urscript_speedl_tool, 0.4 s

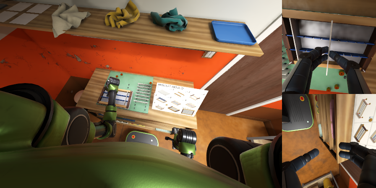R 247 783 50, 7 93 37, 17 -38 91, 45, tips 0 -32 130, 12 31 130, -12 30 130. L -272 837 434, 5 100 0, -98 5 18, 0, tips 0 7 145, 12 -8 147, -12 -8 147. Base. Camera 1754, 0 89 46, 100 0 0

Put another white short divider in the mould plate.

speedl(in_tool([0.000, 0.000, 0.000, 0.00, 0.00, 0.00]), a=5) # right
rq_move(164) # right
set_thumb([0.000, 0.000, 0.000]) # right
set_index([0.000, 0.000, 0.000]) # right
set_middle([0.000, 0.000, 0.000]) # right
speedl(in_tool([-0.004, 0.002, 0.018, -0.01, 0.04, 0.00]), a=5) # left
rq_move(254) # left
set_thumb([0.000, 0.000, 0.000]) # left
set_index([0.000, 0.000, 0.000]) # left
set_middle([0.000, 0.000, 0.000]) # left
set_base([0.000, 0.000, 0.000])
